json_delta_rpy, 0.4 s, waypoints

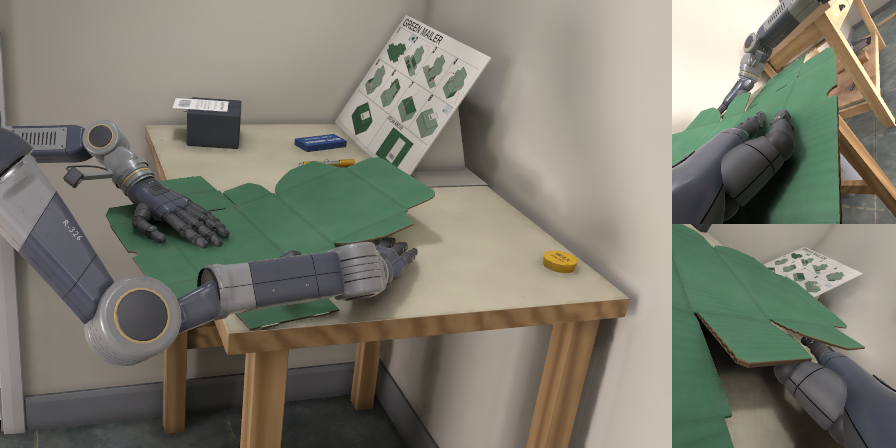R 677 -229 758, 34 27 -90, 65 62 43, 42, tips 61 93 69, 28 146 93, 4 153 102, -18 145 97, -39 125 83. L 449 26 748, 15 -33 -93, -34 87 -36, 46, tips 62 -92 70, 27 -147 92, 6 -158 96, -19 -151 90, -39 -124 84. Base. Camera -36 -1170 1389, 51 76 -40, 85 -52 9

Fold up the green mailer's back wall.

{"right": {"position": {"x": -9.8, "y": -9.9, "z": 0.0}, "rotation": {"roll": 0.1, "pitch": 0.0, "yaw": -2.0}, "thumb": {"thumb_x": 0.1, "thumb_y": 0.0, "thumb_z": -0.2}, "index": {"index_x": 0.2, "index_y": 0.4, "index_z": -0.6}, "middle": {"middle_x": 0.0, "middle_y": 0.0, "middle_z": -0.1}, "ring": {"ring_x": 0.2, "ring_y": 0.0, "ring_z": 0.4}, "little": {"little_x": 0.0, "little_y": 0.4, "little_z": -0.7}}, "left": {"position": {"x": -2.9, "y": 0.0, "z": -11.8}, "rotation": {"roll": 2.7, "pitch": 2.3, "yaw": -1.7}, "grip": 0.45, "thumb": {"thumb_x": 5.0, "thumb_y": 0.7, "thumb_z": 0.7}, "index": {"index_x": 0.7, "index_y": -3.7, "index_z": -7.0}, "middle": {"middle_x": -7.4, "middle_y": 6.9, "middle_z": 8.3}, "ring": {"ring_x": 2.9, "ring_y": 0.8, "ring_z": 0.9}, "little": {"little_x": -3.4, "little_y": 7.1, "little_z": 6.5}}, "base": {"forward": 1.7, "left": -14.6, "turn_left": 2.1}}
